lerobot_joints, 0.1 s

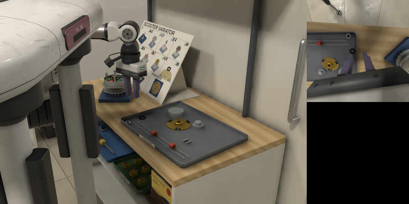R joints -32 109 79 121 68 88 -53, 574 -213 101, 1 -1 -100, 61 79 0, 30. Torso joints 563. Base. Camera -541 -380 558, 91 8 -40, 8 -100 -1
{"j1.pos": -32.0, "j2.pos": 109.2, "j3.pos": 79.2, "j4.pos": 121.2, "j5.pos": 68.4, "j6.pos": 88.4, "j7.pos": -52.9, "grip.pos": 27, "t1.pos": 562.6, "forward.pos": 0.0, "left.pos": 0.0, "turn_left.pos": 0.0}

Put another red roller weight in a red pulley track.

{"j1.pos": -27.2, "j2.pos": 109.4, "j3.pos": 80.3, "j4.pos": 125.5, "j5.pos": 68.5, "j6.pos": 85.9, "j7.pos": -57.4, "grip.pos": 27, "t1.pos": 562.6, "forward.pos": 0.0, "left.pos": 0.0, "turn_left.pos": 0.0}
